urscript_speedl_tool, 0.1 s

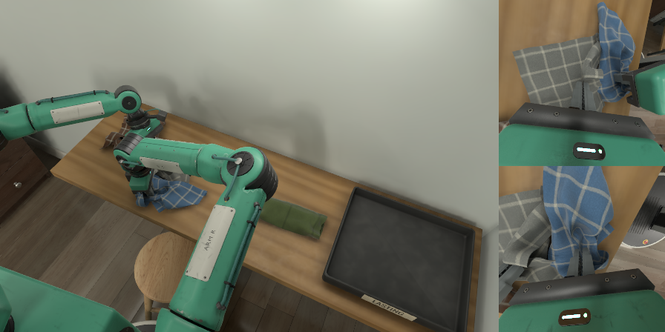R -307 907 574, 0 100 1, 0 1 -100, 4. L -296 874 684, 27 91 -31, -44 -17 -88, 2. Base. Camera 927, 0 80 60, 100 0 0

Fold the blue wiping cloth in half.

speedl(in_tool([0.005, 0.012, -0.004, 0.00, 0.00, 0.00]), a=5) # right
rq_move(240) # right
speedl(in_tool([0.000, 0.000, 0.000, 0.00, 0.00, 0.00]), a=5) # left
rq_move(255) # left
set_base([0.000, 0.000, 0.00])
